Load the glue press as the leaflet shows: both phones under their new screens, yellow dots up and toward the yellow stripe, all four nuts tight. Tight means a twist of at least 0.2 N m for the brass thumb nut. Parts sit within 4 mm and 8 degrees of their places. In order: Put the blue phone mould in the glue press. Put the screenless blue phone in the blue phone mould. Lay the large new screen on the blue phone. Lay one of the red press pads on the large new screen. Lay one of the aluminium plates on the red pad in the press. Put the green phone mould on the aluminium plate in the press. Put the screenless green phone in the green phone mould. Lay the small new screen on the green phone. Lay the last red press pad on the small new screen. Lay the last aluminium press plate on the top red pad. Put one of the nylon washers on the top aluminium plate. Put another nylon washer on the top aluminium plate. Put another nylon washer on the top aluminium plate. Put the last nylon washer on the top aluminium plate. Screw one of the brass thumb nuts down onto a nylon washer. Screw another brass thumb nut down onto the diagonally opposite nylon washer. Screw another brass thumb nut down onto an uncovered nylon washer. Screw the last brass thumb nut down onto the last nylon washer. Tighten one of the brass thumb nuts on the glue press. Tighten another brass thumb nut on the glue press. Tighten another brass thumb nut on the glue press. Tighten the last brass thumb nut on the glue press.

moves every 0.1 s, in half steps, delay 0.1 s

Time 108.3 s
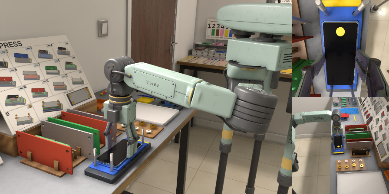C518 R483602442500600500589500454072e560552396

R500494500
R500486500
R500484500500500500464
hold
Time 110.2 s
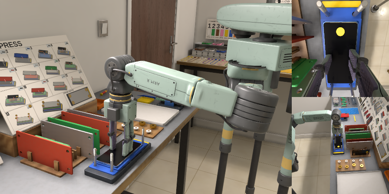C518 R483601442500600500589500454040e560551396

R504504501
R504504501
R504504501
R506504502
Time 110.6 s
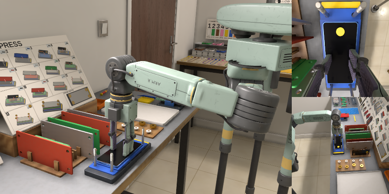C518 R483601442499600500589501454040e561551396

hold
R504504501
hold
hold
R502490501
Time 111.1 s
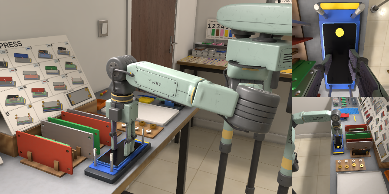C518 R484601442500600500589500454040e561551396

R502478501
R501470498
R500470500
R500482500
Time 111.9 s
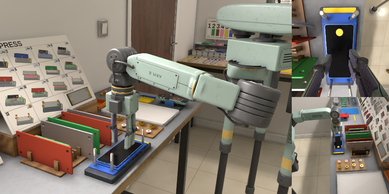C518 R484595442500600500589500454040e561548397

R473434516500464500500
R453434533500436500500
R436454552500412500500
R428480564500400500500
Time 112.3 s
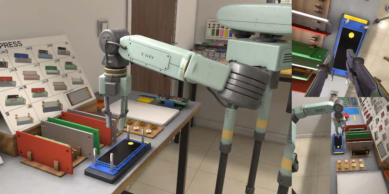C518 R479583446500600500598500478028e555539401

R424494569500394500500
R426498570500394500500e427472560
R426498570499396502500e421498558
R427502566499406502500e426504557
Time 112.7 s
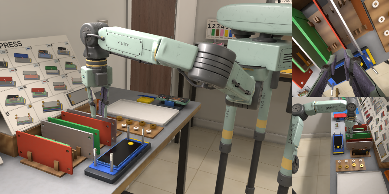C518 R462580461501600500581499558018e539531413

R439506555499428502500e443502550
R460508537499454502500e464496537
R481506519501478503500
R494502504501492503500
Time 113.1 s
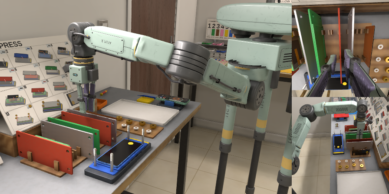C518 R451581472501600500547500588018e527531424

hold
hold
R498516499
R498530499
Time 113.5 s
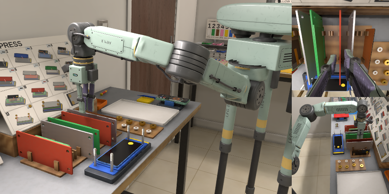C518 R450581472500600500545500589018e527531424

R498538499
R500534500
R501522498
hold
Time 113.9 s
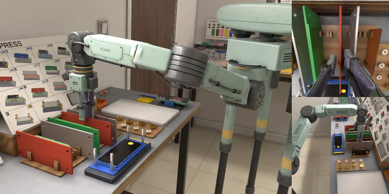C518 R450588472500600500545500589018e526534423

R500500500
R499500502500500500482
hold
R500500500
hold
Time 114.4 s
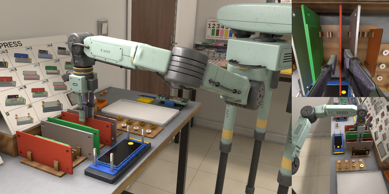C518 R450589472500600500545500589017e526535423

hold
hold
hold
hold
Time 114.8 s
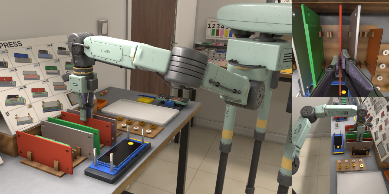C518 R450589472500600500545500589003e526535423

hold
hold
R500490500
R500478500
R500464500
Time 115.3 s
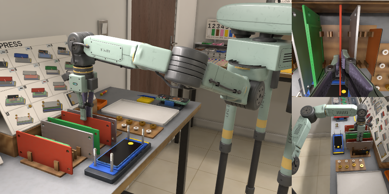C518 R450588472500600500545500589003e526534423

R503454499
R510448495503500505500
R521442488506502513500e533494471
R544434477513502523500e569510435
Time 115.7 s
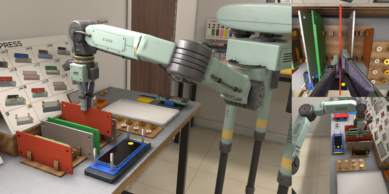C518 R451579471498600501545500589003e528530423

R562430466520500534500e604514411
R568434460526494536500e621520410
R565448463530490529500
R554470465538482519500
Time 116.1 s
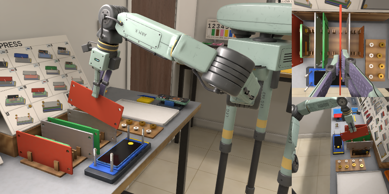C518 R462565465476596513545499590003e547533407

R545488467545476511500
R541496467551474507500e593564455
R538500469551474507500
R538506469549472506500
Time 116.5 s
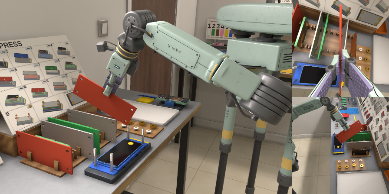C518 R473561457460583539529472591003e568545395

R538514469549472506500
R536520468549472506500
R534524467549472506500
R534526469549474506500
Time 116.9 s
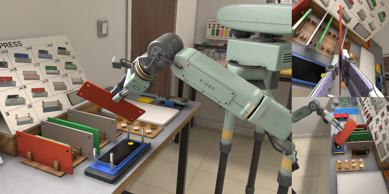C518 R481564451447564555513441580003e588564391

R534528469549474506500
R532532469549472506500
R532536469547472505500
R532540467549474506500
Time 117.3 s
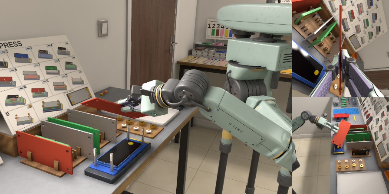C518 R488571444432540562502417556003e606587395

R531540466549474506500
R522544472545474505500
R515550480541476503500
R507558485537478504500
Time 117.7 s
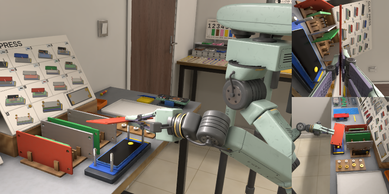C518 R494580438419516557498403525003e621611409

R501558492532480505500
R497548495527486503500
R499536497518490502500
R499518497508494501500e502522530
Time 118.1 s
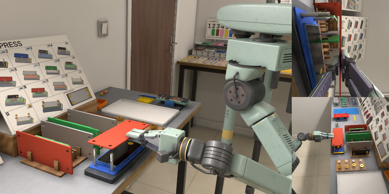C518 R494590436413502548500400504003e627627426

R500506500e498510512
hold
hold
R503498499502500501500
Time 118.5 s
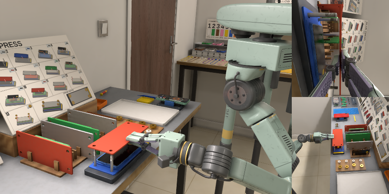C518 R494592436411500546500400500003e627630430

R504498499502498501500
R505500497
R505500497500498500500
R503500497
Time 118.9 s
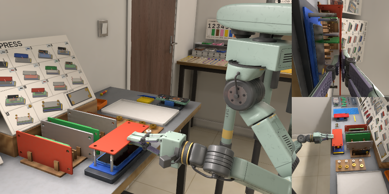C518 R495592435411500545500400500003e628630431

hold
hold
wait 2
R500504500
R500506500
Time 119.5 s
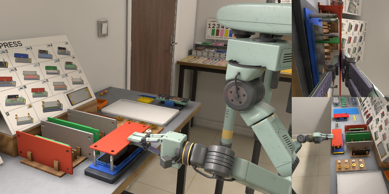C518 R495592435411500545500400500003e628630431

R500506500
R500504500
hold
hold
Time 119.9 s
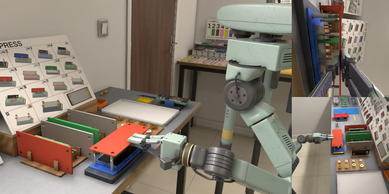C518 R495593435411500545500400500003e628631432

hold
R500500500500500500514
R500500500500500500504
R505500497
R515500494
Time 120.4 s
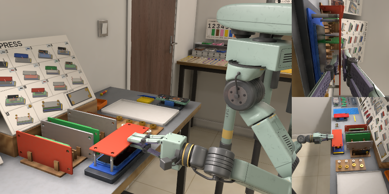C518 R495593435411500545500400500012e628631432

R525494487496500492540
R529484482490500480540
R527474482482502465540
R521468488476502454540
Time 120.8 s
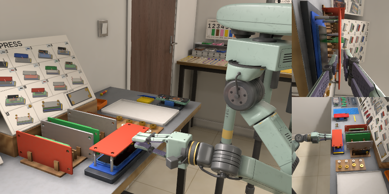C518 R499592433411507545493400503017e633625429

R511464493473502449540
R496470501474502447540
R483474507474502447540
R475476513472500446540
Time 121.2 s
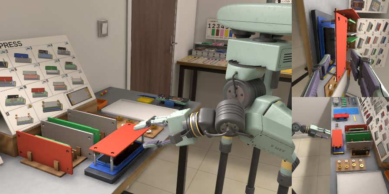C518 R502585431421546541459411521052e634590407

R474480514471500448540
R472482514473500449533
R469490517473500449500
R464500519471500448500e360376503
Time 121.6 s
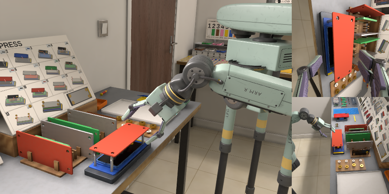C518 R496581434446580528429439536087e615551396

R461508521471500448500e340424505
R458514519472500446500e325470506
R462514519476500454500e337496513
R469512517481500464500e373498520
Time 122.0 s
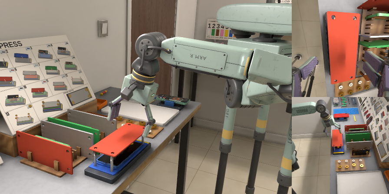C518 R488582438481598510413478545102e583533397

R482508509487500477500e424492519
R492502504493500489500e466492512
hold
hold
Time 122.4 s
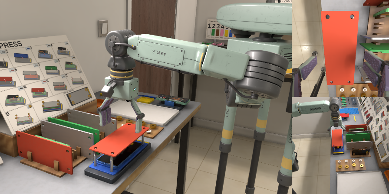C518 R484583440500600500411500546102e564532401

hold
R502512501
R502522501
R502530501
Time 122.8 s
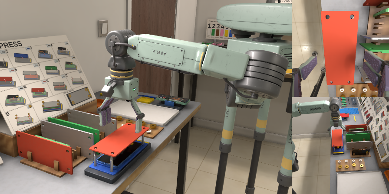C518 R484584440500600500411500546102e564533400

R500530500
R500524500
R500516500
hold
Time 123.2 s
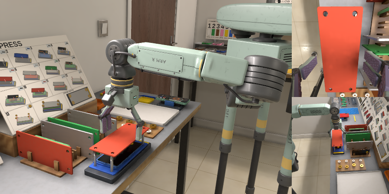C518 R484590440500600500411500546102e564535400

hold
R500500500500500500472
hold
hold
